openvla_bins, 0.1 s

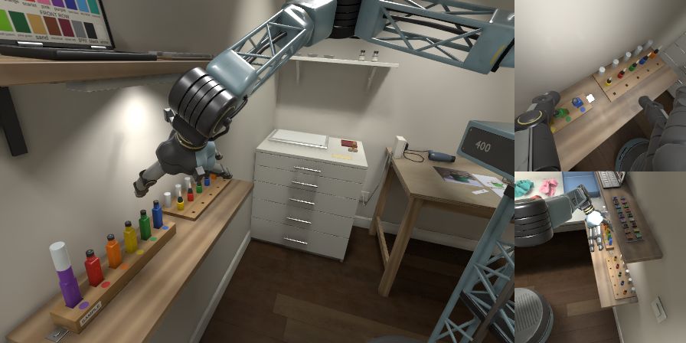R -194 21 634, -40 46 79, 80 -25 55, 142, tips 0 -84 176, 30 124 157, 0 81 179, -30 124 157. Base. Camera 443, 7 -91 -41

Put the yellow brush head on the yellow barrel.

128 128 128 128 128 128 208 128 129 128 128 128 128 128 125 128 128 128 128 128 128 128
